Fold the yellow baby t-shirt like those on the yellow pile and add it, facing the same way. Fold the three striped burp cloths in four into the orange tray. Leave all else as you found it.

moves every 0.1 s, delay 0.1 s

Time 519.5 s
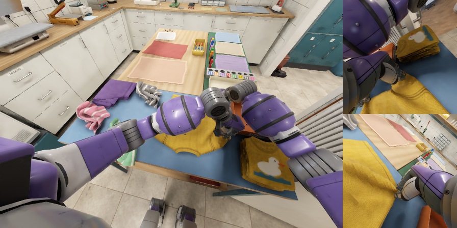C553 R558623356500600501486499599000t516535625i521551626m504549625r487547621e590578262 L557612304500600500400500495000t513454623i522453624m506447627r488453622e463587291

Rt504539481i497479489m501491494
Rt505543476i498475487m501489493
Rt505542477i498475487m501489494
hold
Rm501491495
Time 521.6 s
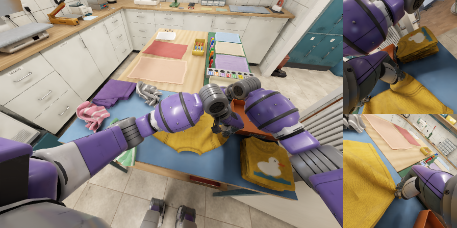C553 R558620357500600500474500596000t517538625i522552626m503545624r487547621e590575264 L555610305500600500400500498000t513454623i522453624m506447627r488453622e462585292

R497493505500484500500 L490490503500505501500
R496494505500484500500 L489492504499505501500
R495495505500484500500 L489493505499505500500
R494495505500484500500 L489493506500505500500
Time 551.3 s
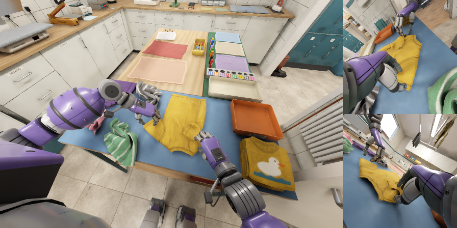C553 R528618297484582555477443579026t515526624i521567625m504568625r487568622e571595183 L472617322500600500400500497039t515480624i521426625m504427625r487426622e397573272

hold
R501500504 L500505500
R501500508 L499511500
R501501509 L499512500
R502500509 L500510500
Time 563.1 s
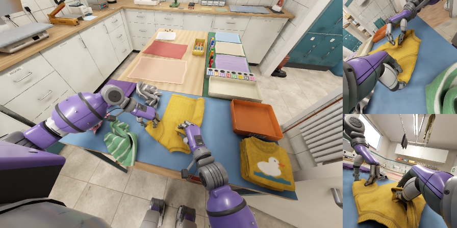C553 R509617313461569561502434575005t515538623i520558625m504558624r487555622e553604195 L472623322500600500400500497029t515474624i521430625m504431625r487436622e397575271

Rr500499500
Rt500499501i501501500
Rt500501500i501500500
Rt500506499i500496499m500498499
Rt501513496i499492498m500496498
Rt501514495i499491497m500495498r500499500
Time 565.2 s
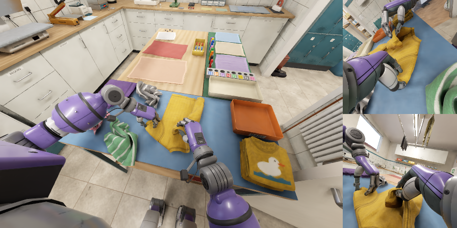C553 R508607310461569561502434575000t516542622i521556625m505555624r487552622e551604193 L472623322500600500400500497029t515474624i521430625m504431625r487436622e397575271

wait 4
R501500500
R504501498
R507502496
R509504495
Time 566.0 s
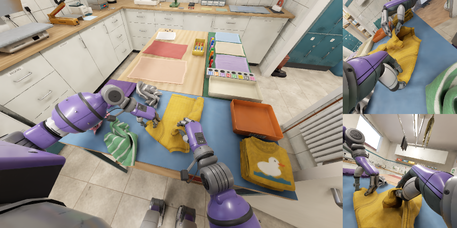C553 R509607310461569561502434575000t516542622i521556625m505555624r487552622e552604193 L472623322500600500400500497029t515474624i521430625m504431625r487436622e398575271

R510505495
R511506494
R511507493
R512508492
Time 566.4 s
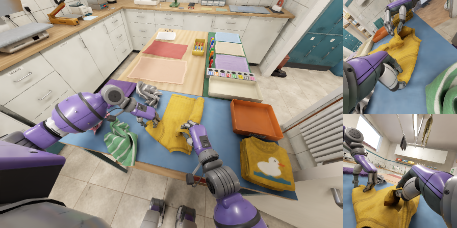C553 R514610307461569561502434575000t516542622i521556625m505555624r487552622e557601189 L472623322500600500400500497029t515474624i521430625m504431625r487436622e397575271

R511509493
R510510494
R509511494
R508512494
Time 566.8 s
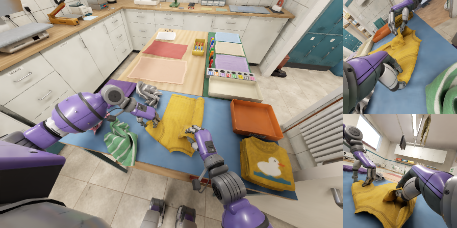C553 R518614304461569561502434575000t516542622i521556625m505555624r487552622e562599186 L472623322500600500400500496029t515474624i521430625m504431625r487436622e397575271

R506511495
R504511496
R502509497
R501505499
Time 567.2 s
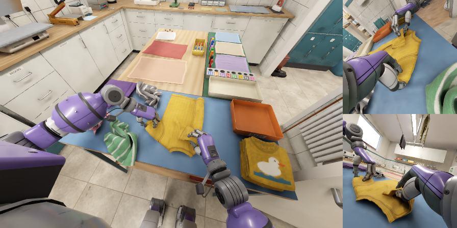C553 R521618302461568561502434575000t516542622i521556625m505555624r487552622e564598185 L472623322500600500400500496029t515474624i521430625m504431625r487436622e397575271

hold
hold
hold
R500500499t501509497i499494498m500498499r500502500
R500500498t500497500i500503500m499506500r500510501
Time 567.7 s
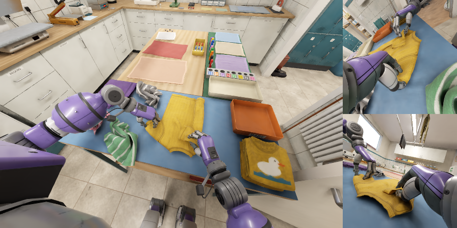C553 R521619302461569561502434575000t516542622i521556625m505555624r487552622e564598185 L472623322500600500400500497029t515474624i521430625m504431625r487436622e397575271

R501499494t499483502i500514501m499515501r500517500
R502498490t499479502i500517501m500515501r500519500
R503496484t500482502m500512501r500512499
R504493483499500499500t500491500i500506500r500506500
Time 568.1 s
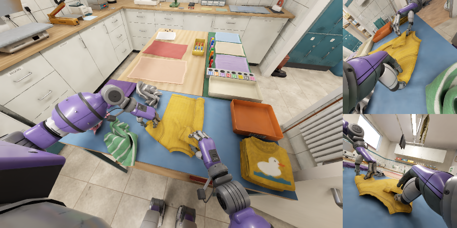C553 R521618299461569561502434575029t515526624i521570626m504569625r487570622e564597182 L472623322500600500400500497029t515474624i521430625m504431625r487436622e397575271

R503488491497498497500
R501482502495495495500
R498480512494494493500
R497482518494494493500
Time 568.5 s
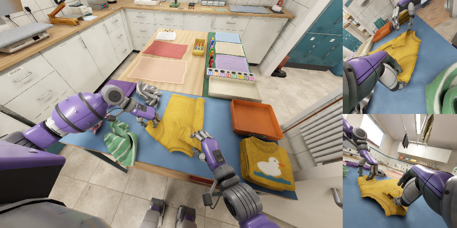C553 R522612297463575555494439579038t515520624i521573626m504573626r487574622e570595183 L472623322500600500400500496029t515474624i521431625m504431625r487436622e397575271

R496484524494494493500
R496486529493494493500
R495489532493494493500
R494491534494494493500
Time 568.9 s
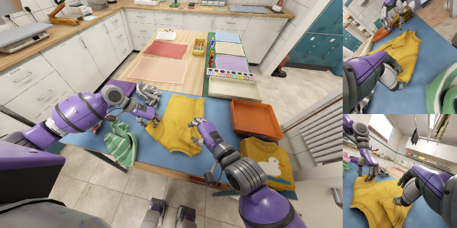C553 R520606308467583544481448583038t515520624i521573626m504573626r487574622e576601205 L472623322500600500400500497029t515474624i521430625m504432625r487436622e397575271

R494492536494494493500
R493493538494494493500
R493495540493494493500
R492496539493494493500
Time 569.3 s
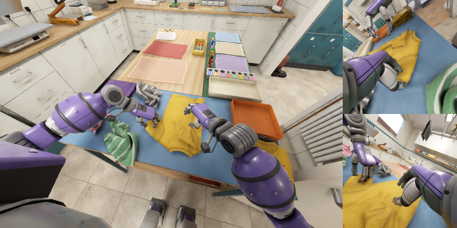C553 R518604324472590533468459585038t515520624i521573626m504573626r487574622e577600231 L472623322500600500400500497029t515474624i521431625m504432625r487436622e397575271

R492497539494495493500
R492499540495495493500
R492501540494494493500
R492502539494494494500
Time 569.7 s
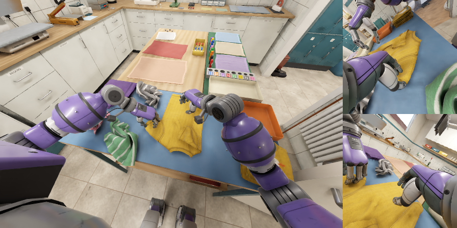C553 R514604341480595522457471586038t515520624i521573626m504573626r487574622e574594253 L472623322500600500400500497029t515474624i521430625m504432625r487436622e397575272

R492504538494494494500
R491506537494495493500
R491508537494495493500
R491510534494494493500
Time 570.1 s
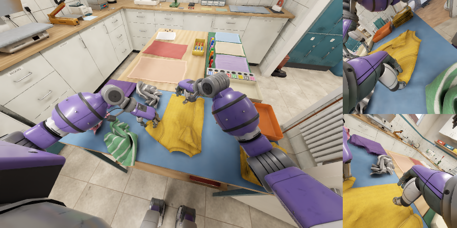C553 R511606356488599511448484584038t515520624i521573626m504573626r487574622e567585270 L472623322500600500400500497029t515474624i521430625m504432625r487436622e397575271

R491511532494494493500
R491513530494494493500
R492515526495495494500
R492516522497496495500e477474521
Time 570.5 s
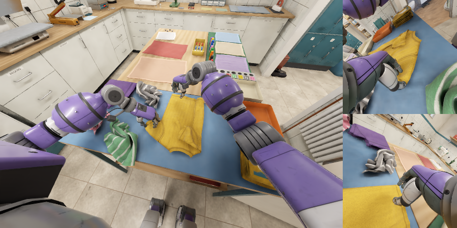C553 R508611367496600502440496580038t515520624i521573626m504573626r487574622e559576281 L472623322500600500400500497029t515474624i521430625m504432625r487436622e398575271

R493516517498498497500e483478515
R496515513e487484510
R497510507e492492505
R499503503501501500500
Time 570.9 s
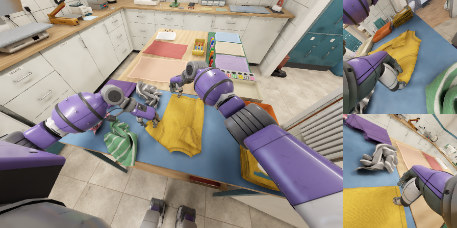C553 R505617374500600499438500578038t515520624i521573626m504573626r487574622e549565288 L472623322500600500400500497029t515474624i521430625m504432625r487436622e397575271

hold
hold
hold
hold
R500506500t500502500i500498500m500499500r500498500
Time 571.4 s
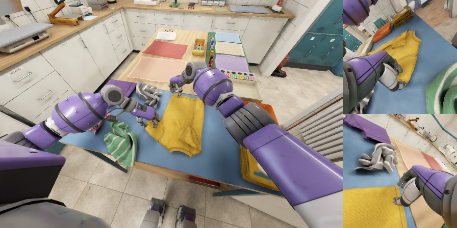C553 R505617374500600500438500579038t515520624i521573626m504573626r487574622e549566288 L472623322500600500400500497029t515474624i521430625m504432625r487436622e397575271

R499512500t500507499i500495499m500497499
R499513500t500502500i500498500m500499500e497498501
R500511501t500507499i500496499m500497499e499496502
R501508501t500498501i500501500m500499500e500497502
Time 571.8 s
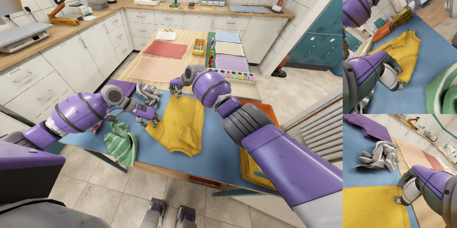C553 R505622374500600500438500579031t515524624i521570625m504571625r487572622e548565288 L472623322500600500400500497029t515474624i521430625m504431625r487436622e398575271

R500506500e500499501
Rm500501501
Rt500497501
Rm500502501
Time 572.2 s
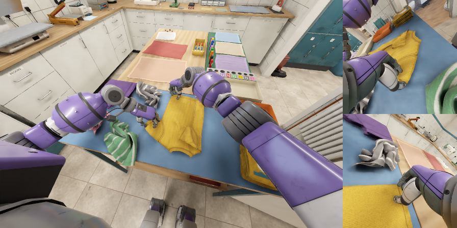C553 R505623374500600500438500579030t515525624i521570625m504570625r487572622e548565289 L472623322500600500400500496029t515474624i521430625m504432625r487436622e398575272

Rt500496501
Rt500501500i500499500m500498500r500496500 Lt500498500m500501500
R502503499t500505500i500496500m500496500r500494500 L501501500t500493499i500503499m500502500
R502503498m500496500r500494500 L502501500t501487497i500507498m500504499
R503503497t500505500i500496500m500496500r500494500e508501499 L503501500t501485496i500509498m500505499
R502503497t500505500i500496501m500496501r500494500e509500500 L503501501t501488497m500504499r500501500
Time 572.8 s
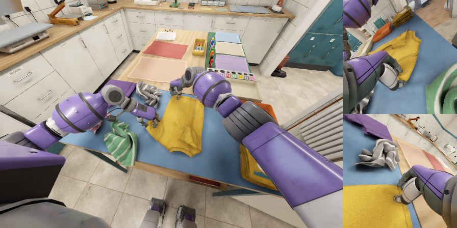C553 R505623374500600500438500579024t515527625i521567625m504566625r487566622e550565289 L473623322500600500400500497016t516466622i521435624m504434624r487436622e398576272

R502503497t500504500m500496501r500494500 L503500501i500505499m500503499r500502500
R502503497t500505500i500495500m500496500r500494500 L503500501t500496499i500503500m500503500r500503500
R503504497t500505500i500493500m500495500r500494499 Lt500497499i500503500m500503500
R503504497t500505500i500493500m500495500r500494499 L502500501t500497499i500503500m500503500r500503500
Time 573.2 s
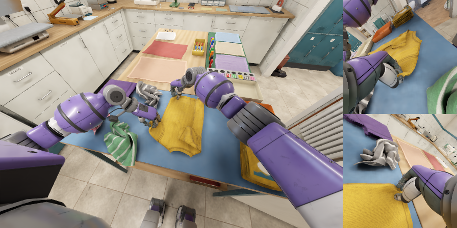C553 R506623373500600500438500579016t515532625i521563626m504562625r487559622e552565288 L474623322500600500400500497003t516457620i521440623m504438623r487438622e399576272

R503503497t500506500i500494500m500495500r500494500 L503500501t500497500i500503500m500503500
R503504497t500506500i500493499m500495500r500495500 L503500501t500496499i500504499m500503500r500503500
R502504497t500506499i500493499m500495500r500495500 L503500500
R502504497t500506499i500494499m500495500r500495500 L503501500t501495499i499505499m500503500r500503500
